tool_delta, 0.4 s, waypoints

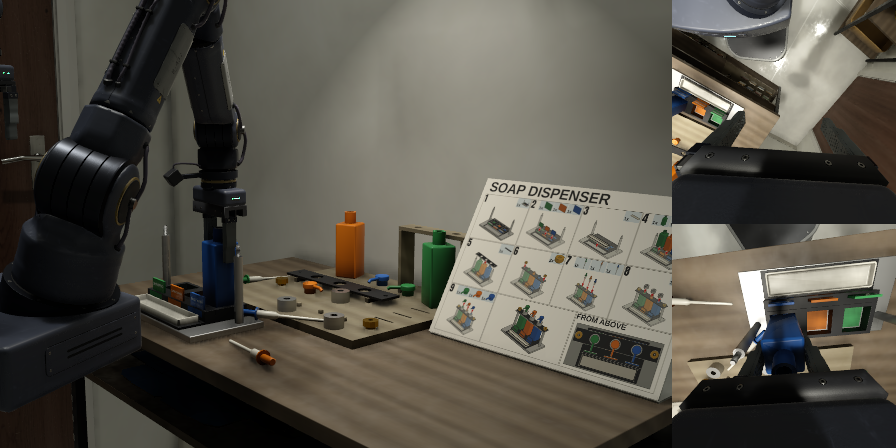R -208 282 1394, 0 100 0, -63 0 77, 50. L -641 68 1445, 0 100 0, -93 0 37, 110. Base. Camera 1192, 0 16 99, 100 0 0

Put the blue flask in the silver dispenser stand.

R500499511500500500495 L500500500 B500500500
